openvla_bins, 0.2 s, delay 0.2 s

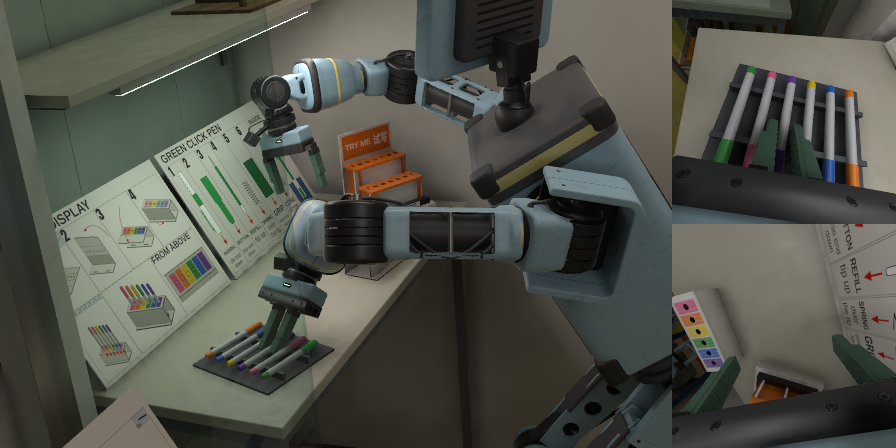R -77 -84 2055, 30 93 23, -78 10 61, 110. L -113 212 1654, -38 90 -22, -76 -17 62, 16. Base. Camera 824, -10 -92 -37

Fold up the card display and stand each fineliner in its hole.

128 128 128 128 128 128 255 128 125 127 128 128 128 17 128 128 128
